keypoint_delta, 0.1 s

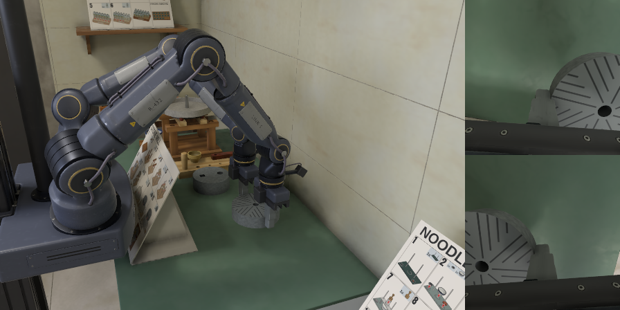R 107 609 910, 1 100 -2, 43 -2 -90, 0. L 37 611 1051, -1 100 2, 43 2 -90, 0. Base. Camera 726, 0 41 91, 100 -1 0

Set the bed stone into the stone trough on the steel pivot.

R479483547499499504499500504 L490480529504499491500500499 B500500500
